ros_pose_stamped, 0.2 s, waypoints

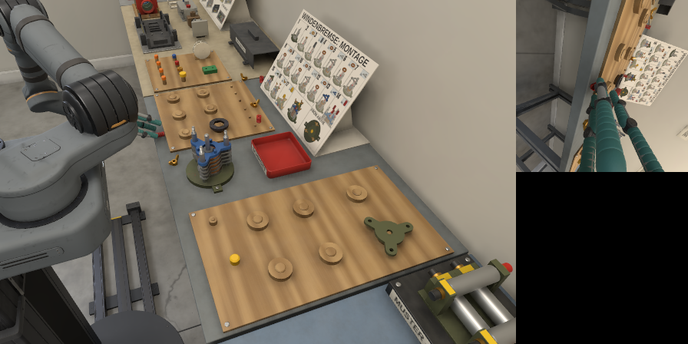R 288 396 884, 85 -3 -53, 30 86 42, 30. Base. Camera 250 -558 1549, 27 68 -68, 93 -36 1
pose: {position: {x: 0.2875, y: 0.3960, z: 0.8840}, orientation: {x: 0.242, y: 0.840, z: 0.116, w: 0.472}}
gripper: {position: 0.0299}
base: {forward: 0.0000, left: 0.0000, turn_left: 0.000}

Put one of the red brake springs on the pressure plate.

pose: {position: {x: 0.2945, y: 0.3956, z: 0.8790}, orientation: {x: 0.242, y: 0.840, z: 0.116, w: 0.471}}
base: {forward: 0.0000, left: 0.0001, turn_left: 0.000}
